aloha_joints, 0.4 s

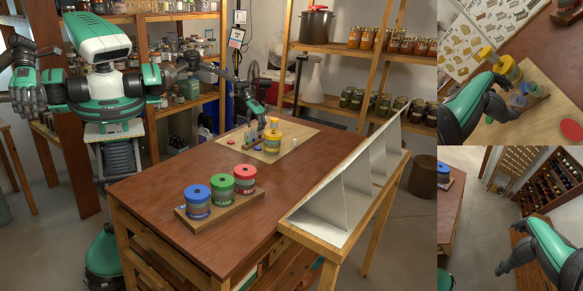R joints 99 64 -47 128 -93 109 -122, 375 -211 358, 0 0 -100, 100 0 0, 96, tips 15 -12 123, 21 106 124, 4 106 125, -13 107 122, -28 104 102. L joints 75 136 -89 104 108 -37 -12, 206 679 109, 0 0 -100, -90 -44 0, 50, tips 15 -14 124, 24 -79 125, 6 -79 125, -10 -40 66, -21 -39 59. Torso joints 285. Base. Camera 1440 76 686, -85 28 -45, 31 95 0
[1.303, 2.368, -1.558, 1.808, 1.893, -0.648, -0.202, 0.52, 0.015, -0.014, 0.124, 0.024, -0.079, 0.125, 0.006, -0.079, 0.125, -0.010, -0.040, 0.066, -0.021, -0.039, 0.059, 1.725, 1.113, -0.817, 2.226, -1.631, 1.898, -2.133, 1.00, 0.015, -0.012, 0.123, 0.021, 0.106, 0.124, 0.004, 0.106, 0.125, -0.013, 0.107, 0.122, -0.028, 0.104, 0.102, 0.285, 0.000, 0.000, 0.000]

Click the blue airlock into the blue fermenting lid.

[1.315, 2.340, -1.636, 1.796, 1.876, -0.579, -0.209, 0.42, 0.015, -0.019, 0.124, 0.024, -0.074, 0.125, 0.006, -0.075, 0.125, -0.010, -0.040, 0.067, -0.021, -0.039, 0.059, 1.724, 1.114, -0.817, 2.226, -1.631, 1.897, -2.134, 1.00, 0.015, -0.012, 0.123, 0.021, 0.106, 0.124, 0.004, 0.106, 0.125, -0.013, 0.107, 0.122, -0.028, 0.104, 0.102, 0.285, 0.000, 0.000, 0.000]
